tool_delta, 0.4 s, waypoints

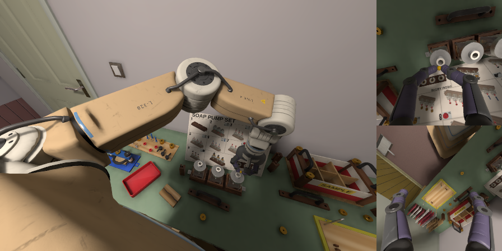R 406 267 -70, 0 100 0, -38 0 92, 126, tips 0 -74 146, 0 74 147. L 215 482 256, 0 100 1, -88 0 47, 6, tips 0 11 146, 0 -11 146. Base. Head 38 42. Camera 622, 0 67 74, 100 0 0

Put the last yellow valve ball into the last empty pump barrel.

R500499500500500500500t500500500i500500500 L499502500500500500494t500497499i500504499 B500500500 E501501
